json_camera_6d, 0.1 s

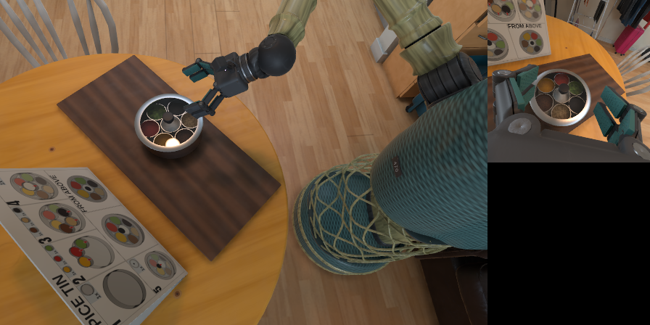R -133 -175 695, -89 26 38, -11 -92 37, 100. Base. Camera 1551, 10 -38 -92
{"arm": {"position": [-0.133, -0.175, 0.695], "rotation": [-0.446, -0.288, -0.848, -0.114, -0.921, 0.373], "gripper": 0.100}, "base": [0.000, 0.000, 0.000]}

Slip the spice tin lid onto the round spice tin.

{"done": true}
